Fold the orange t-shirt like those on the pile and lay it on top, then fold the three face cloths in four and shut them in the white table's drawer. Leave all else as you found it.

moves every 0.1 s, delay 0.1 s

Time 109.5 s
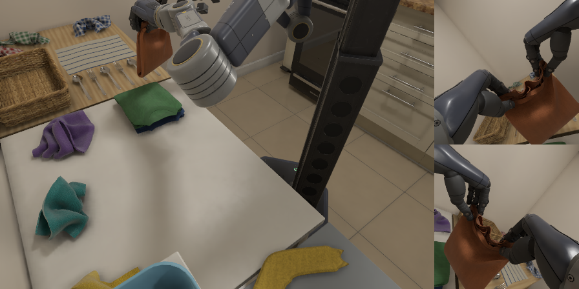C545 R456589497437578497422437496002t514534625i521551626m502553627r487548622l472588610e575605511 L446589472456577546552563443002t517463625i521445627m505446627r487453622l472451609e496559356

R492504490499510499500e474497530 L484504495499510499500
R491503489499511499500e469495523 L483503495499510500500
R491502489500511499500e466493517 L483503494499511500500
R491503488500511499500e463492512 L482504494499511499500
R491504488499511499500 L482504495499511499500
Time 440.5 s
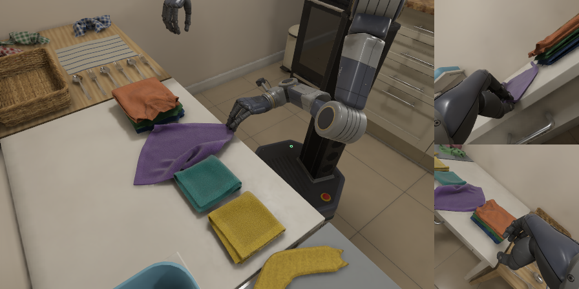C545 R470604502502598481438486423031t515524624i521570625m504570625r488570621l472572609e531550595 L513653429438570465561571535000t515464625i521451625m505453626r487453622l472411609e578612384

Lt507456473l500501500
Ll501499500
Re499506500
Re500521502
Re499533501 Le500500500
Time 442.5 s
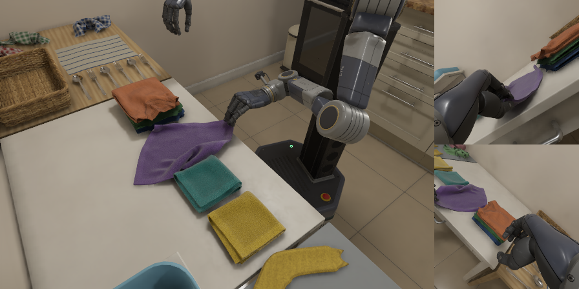C545 R471604500501598482441486421031t515524624i521570625m504570625r488570621l472572609e529586587 L511645428440572466563569536000t515462624i521450626m504454625r488453622l473416610e578610381

R504500494501497501500 L495481496500500499500
R504500493500497501500 L494480496501500498500
R504499492500497501500 L494479496
R504499491501497502500 L494478496501500499500
R505499491501497502500 L493476495501500498500
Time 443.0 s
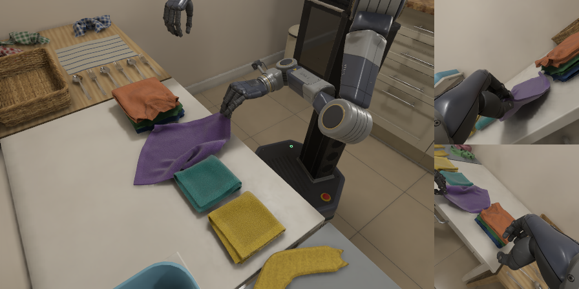C545 R473604497501599483445486417031t515524624i521570625m504570625r488570621l472572609e528586586 L507635426442575467565567537000t515462624i521450626m504454625r488453622l473417610e577607378

R506499490502496503500 L492474494501500498500
R506499488503495505500 L491474494501499498500
R506499486505495506500 L490472494502499498500e494495498
R507499485506494507500 L490470494502499498500e492494498
R507499484506493508500 L489470493501499498500e491495500
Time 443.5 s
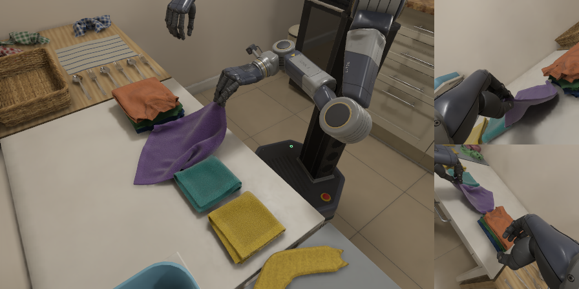C545 R475604491494599488453487413031t515524624i521570625m504570625r488570621l472572609e523584584 L502621423446578468567563540000t515462624i521450625m504454625r488453622l473417610e576604376

R508499482506493509500 L488469492501499498500e489495500
R509498480506493509500 L487468492502499498500e487494500
R508498479506493508500 L487467491502499498500e485491501
R508498479506493508500 L486467491502499498500e483489501
R509499478506494509500 L485468490501499498500e482487500
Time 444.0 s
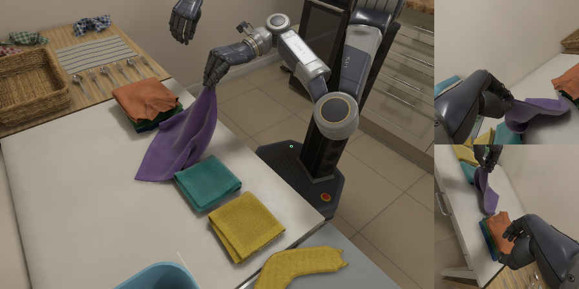C545 R478603481480598499467492406031t515524624i521570625m504570625r488570621l472572609e515579578 L495604419451582470569558543000t515462624i521450625m504454625r488453622l473417610e569601377

R510499478506494509500 L486468490501499498500e482485500
R510498478506493508500 L486469490502498498500e482483500
R509498478505493508500 L486470491502498498500
R509499478504494508500 L486471491
R509499479502494508500e489494481 L487472491501499499500
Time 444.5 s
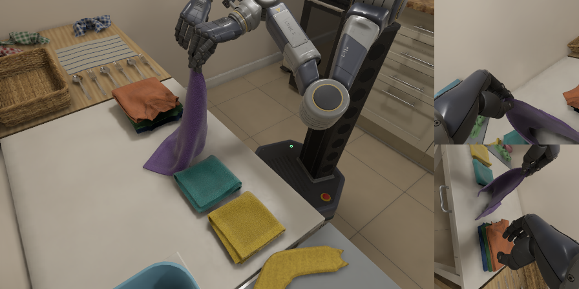C545 R482602469464593506480499402031t515524624i521570625m504570625r488570621l472572609e505572567 L487587413455585471571553546000t515462624i521450625m504454625r488453622l473417610e559592377

R509499479500494507500e491495483 L487473490501498498500
R509499480500495507500 L487474490
R509499480500495507500 L487475491501499499500
R509499480500495507500 L487476492502499499500e490481500
R508500480500495506500 L488478492501499499500
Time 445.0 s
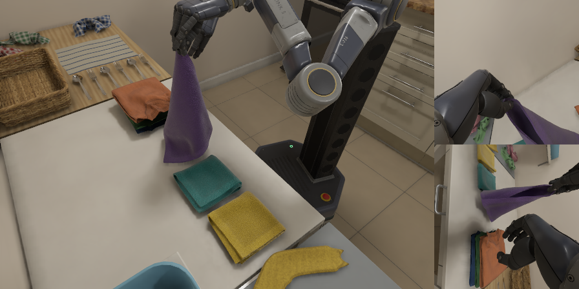C545 R485602457451587504491499400031t515524624i521570625m504570625r488570621l472572609e500570557 L479573408459587472572550549000t515462624i521450625m504454625r488453622l473417610e552583377

R508500481500495506500 L489479491501499499500
R508500482500496506500 L490480492501499499500
R508499483500496506500 L490481493500498499500
R507499484500496505500 L490483493
R506499485500497504500e497497484 L491484494501499499500
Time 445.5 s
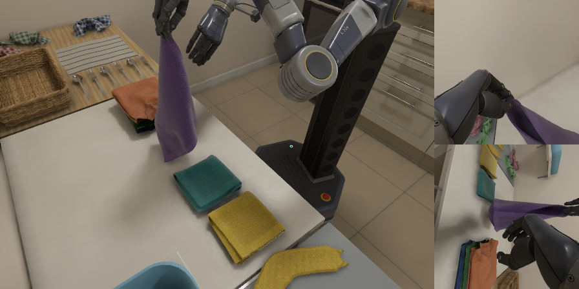C545 R489602446441581500499499400031t515524624i521570625m504570625r488570621l472572609e497570547 L472562403462588473572547552000t515462624i521450625m504454625r488453622l473417610e547574378

R506499486500497504500e497495486 L493486494
R506499488500497504500 L494487495
R505499490500497504500 L494488495500499500500t507457474
R505500491500498503500 L494490496
R504500492500498502500 L495492497501500499500
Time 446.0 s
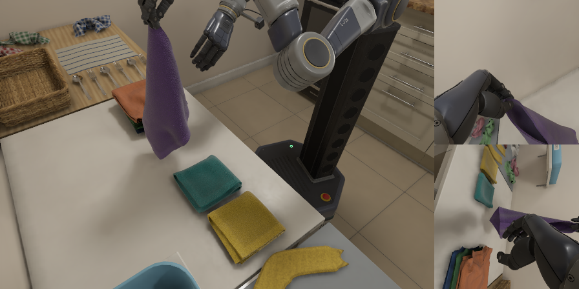C545 R491601439435576496505500400031t515524624i521570625m504570625r488570621l472572609e495568539 L467555400464589473572545553000t515462624i522450625m504454625r488453622l473417610e544568379

R503500495500499502500 L498494499
R501499498 L500497500
hold
hold
hold
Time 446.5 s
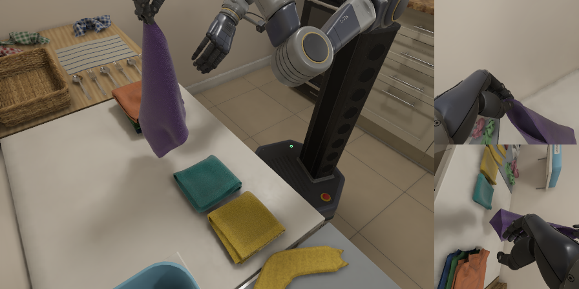C545 R492601436433574496507500400031t515524624i521570625m504570625r488570621l472572609e495568536 L465553399465590474572544554000t515462624i522450625m504454625r488453622l473417610e544566380

hold
hold
R501500502
hold
hold
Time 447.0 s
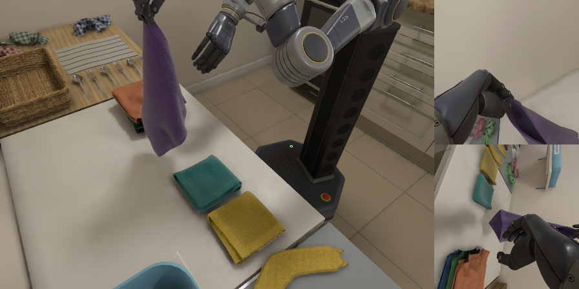C545 R492601436433574495507500400031t515524624i521570625m504570625r488570621l472572609e495568536 L465553399465590474572544554000t515462624i522450625m504454625r488453622l473417610e544566380

hold
hold
hold
hold
hold
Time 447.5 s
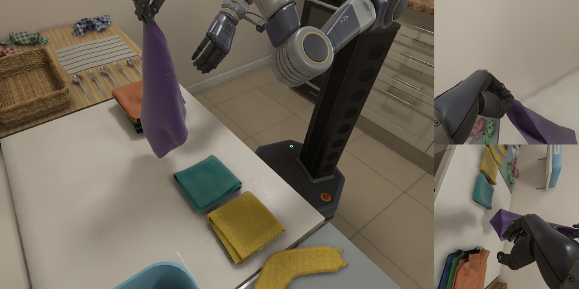C545 R492601436433574495507500400031t515524624i521570625m504570625r488570621l472572609e495568537 L466553399465590474572544554000t515462624i522450625m504454625r488453622l473417610e544566380

hold
hold
hold
hold
hold
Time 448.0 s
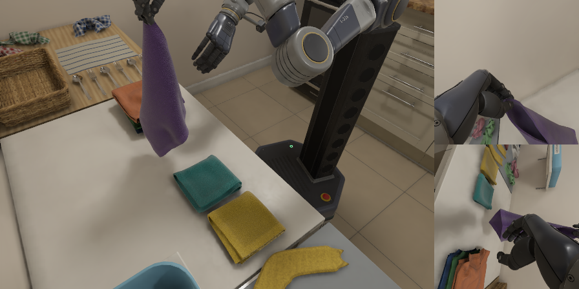C545 R492601436433574495507500400031t515524624i521570625m504570625r488570621l472572609e495568537 L466553399465590474572544554000t515462624i522450625m504454625r488453622l473417610e544566380

hold
hold
hold
hold
hold
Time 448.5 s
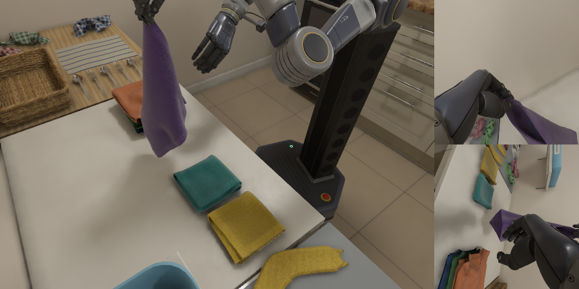C545 R492601436433574495507500400031t515524624i521570625m504570625r488570621l472572609e495568537 L466553399465590474572544554000t515462624i522450625m504454625r488453622l473417610e544566380

hold
L502499500501500501500
L502499499502501502500
L502499498504502503500
L503498498506502504500
L503498497507503505500
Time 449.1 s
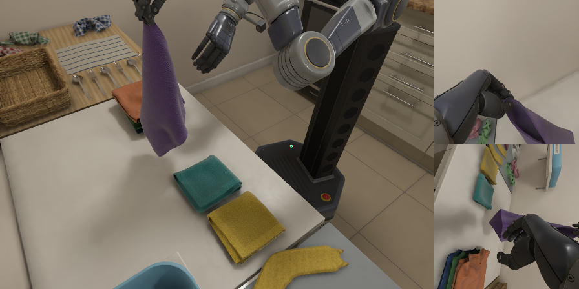C545 R492601436433574495507500400031t515524624i521570625m504570625r488570621l472572609e495568537 L466553398462590478572544554000t515462624i522450625m504454625r488453622l473417610e545568379

L503499496507504505500e510511493
L504499495508504506500e511512493
L504498495509504506500
L504499495509505507500
L504499495510505507500
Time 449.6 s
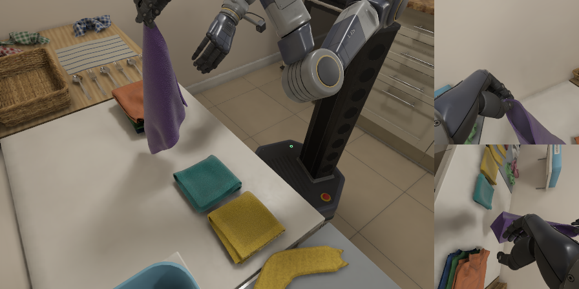C545 R492601436433574495507500400031t515524624i521570625m504570625r488570621l472572609e495568537 L467552396451587496571543556000t515462624i522450625m504454625r488453622l473417610e550574376

L504499495510505507500
L503499495509505507500
L503499495508504506500
L503499497508504505500
L503499497507503505500
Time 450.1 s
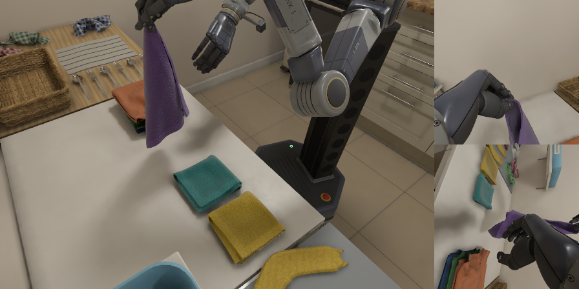C545 R492601436433574495507500400031t515524624i521570625m504570625r488570621l472572609e495568537 L468552393441579515571541557000t515462624i522450625m504454625r488453622l473417610e556584375

L503499497506502504500
L502499499504502503500
L502499500503502503500
L501499500
hold
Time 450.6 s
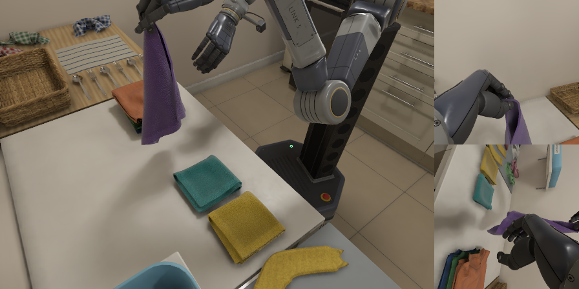C545 R492601436433574495507500400031t515524624i521570625m504570625r488570621l472572609e495568537 L468551392437574525571541558000t514462624i522450625m504454625r488453622l473417610e559590376

hold
hold
hold
hold
L502499502
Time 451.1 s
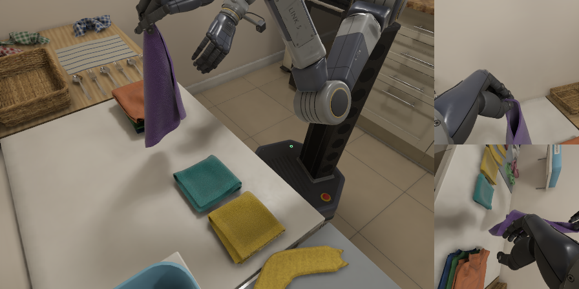C545 R492601436433574495507500400031t515524624i521570625m504570625r488570621l472572609e495568537 L468551392437574525571541558000t514462624i522450625m504454625r488453622l473417610e559590376

hold
L501499502
hold
hold
hold
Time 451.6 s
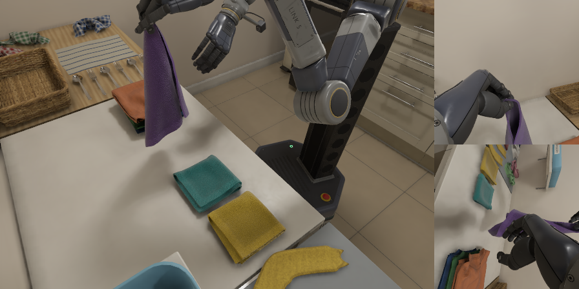C545 R492601436433574495507500400031t515524624i521570625m504570625r488570621l472572609e495568537 L468551393437574525571541558000t514462624i522450625m504454625r488453622l473417610e559590376

hold
hold
hold
hold
hold
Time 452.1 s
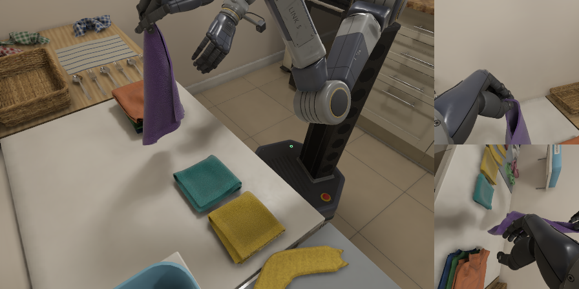C545 R492601436433574495507500400031t515524624i521570625m504570625r488570621l472572609e495568537 L468551393437574525571541558000t514462624i522450625m504454625r488453622l473417610e559590376

hold
hold
hold
hold
hold
